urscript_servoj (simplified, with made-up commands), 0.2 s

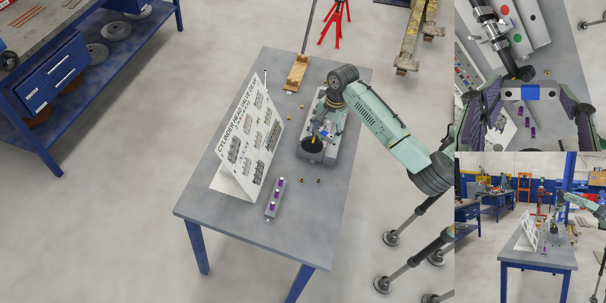R joints -71 116 72 97 -118 -103 78, 669 129 219, 0 1 -100, -94 35 0, 75. Torso joints 602. Base. Camera 641 945 1107, 28 -53 -80, -90 -43 -3
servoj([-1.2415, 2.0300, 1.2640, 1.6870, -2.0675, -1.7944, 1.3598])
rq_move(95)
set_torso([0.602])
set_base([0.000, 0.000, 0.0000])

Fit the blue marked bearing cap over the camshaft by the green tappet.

servoj([-1.1061, 2.0327, 1.2773, 1.6675, -2.0660, -1.7850, 1.0117])
rq_move(114)
set_base([0.000, 0.000, 0.0001])
